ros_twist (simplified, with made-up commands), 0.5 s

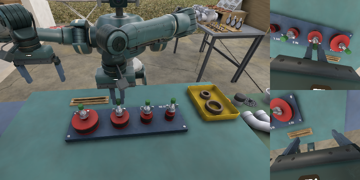R 387 -290 171, 0 0 -100, -1 -100 0, 110. L 498 -24 141, -1 0 -100, 0 -100 0, 16. Base. Camera 837 -4 473, -76 8 -65, 10 99 1

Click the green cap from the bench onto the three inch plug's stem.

right_twist: {linear: {x: 0.000, y: 0.000, z: 0.000}, angular: {x: 0.00, y: 0.00, z: 0.00}}
right_gripper: {position: 0.110}
left_twist: {linear: {x: 0.000, y: 0.000, z: -0.013}, angular: {x: 0.00, y: 0.00, z: 0.00}}
left_gripper: {position: 0.000}
cmd_vel: {linear: {x: 0.000, y: 0.000}, angular: {z: 0.000}}
